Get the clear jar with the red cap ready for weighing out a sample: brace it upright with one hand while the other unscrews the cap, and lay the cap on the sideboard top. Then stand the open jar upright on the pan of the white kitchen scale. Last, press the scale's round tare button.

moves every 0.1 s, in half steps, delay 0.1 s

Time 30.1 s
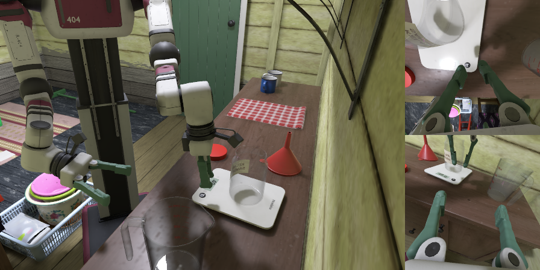C530 R452611378595524481480500402100e376576443 L504614385514599496481499402021e473550443

L500514510498522492500
L501506504499508496500
hold
hold
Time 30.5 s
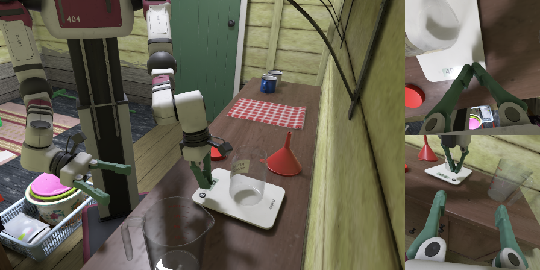C530 R452611378595524481480500402100e376576443 L505619388519598492461500408000e470557448

hold
L499510502
L497522503
L497530503
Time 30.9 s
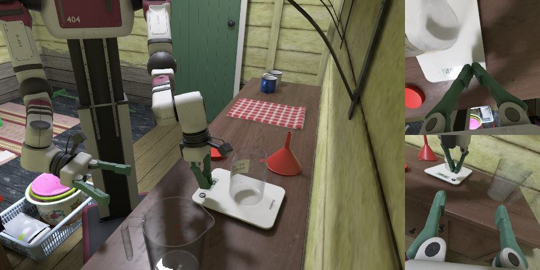C530 R452611378595524481480500402100e376576443 L504620388519598492461500408000e470557448

L497530503
L496524501
L498518500
L500512500
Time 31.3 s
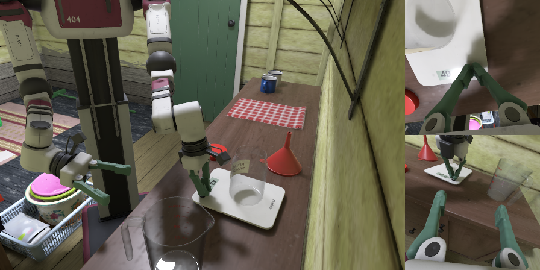C530 R452611378595524480480500402100e376576443 L504626389519598492461500408000e470556447

L500510500
hold
hold
hold
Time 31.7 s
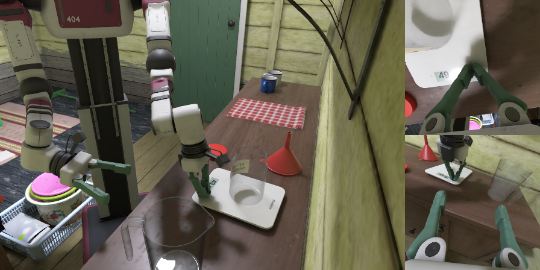C530 R452611379595524480480500402100e376576443 L504627389520598492461500408000e470555446

L500502502
L500494502500500500540
L500482502500500500540
L499468502500500500540
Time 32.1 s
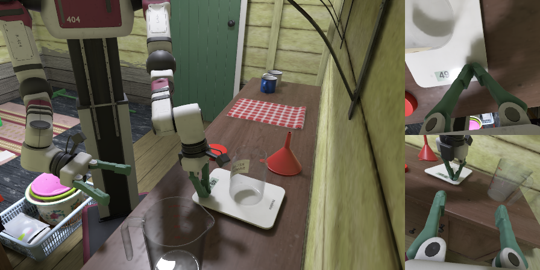C530 R452611378595524480480500402100e376576443 L504626389519598492461500408000e470556447

L493458504500500500540
L487456507500500500540
L485456507500500500540
L485458507502500500540
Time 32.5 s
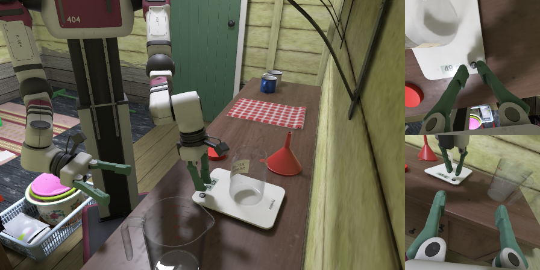C530 R452611378595524481480500402100e376576443 L502618389519598491461500408023e468559450

L485460507502500500540
L485462507500500500540
L491472506500500500540
L495484503502500501540
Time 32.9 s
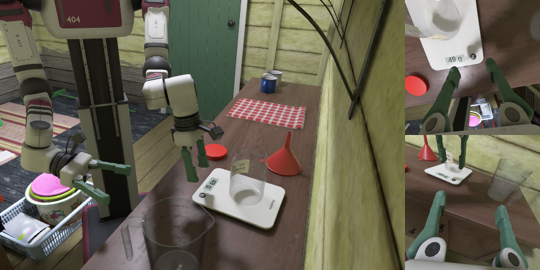C530 R452611378595524481480500402100e376576443 L499609391520598491461500408059e466561452

L496492501502500501533
L500498500500500500500
hold
hold
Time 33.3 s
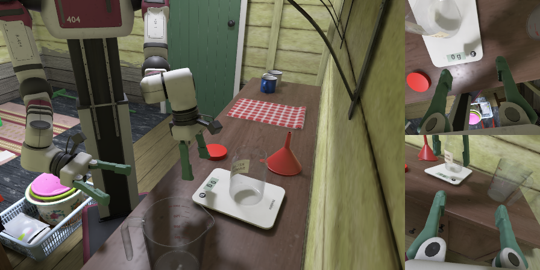C530 R452611378595524481480500402100e376576443 L498607392519598492461500408095e465561452

hold
hold
hold
hold
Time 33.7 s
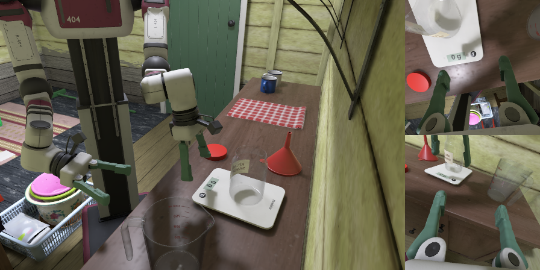C530 R452611378595524481480500402100e376576443 L498607392519598492461500408100e465561452

hold
hold
hold
hold
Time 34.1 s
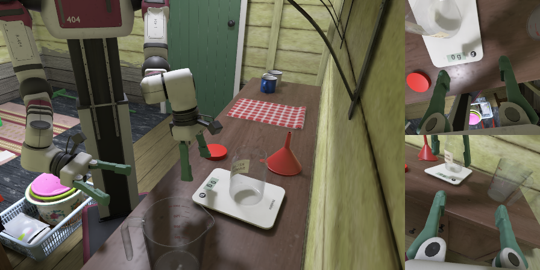C530 R452611378595524481480500402100e376576443 L498607392519598492461500408100e465561452

done
